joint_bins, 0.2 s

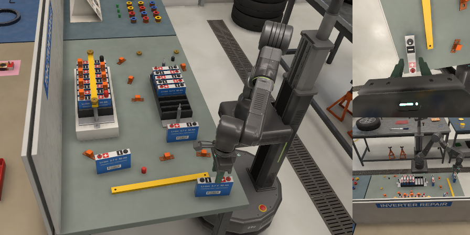R joints -60 37 71 0 72 66, 391 443 110, 0 0 -100, -10 -100 0, 40. Torso joints 407. Base. Camera 765 1121 1067, -21 -70 -68, -97 21 8

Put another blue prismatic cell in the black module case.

128 132 133 128 119 128 92 128 128 128 128
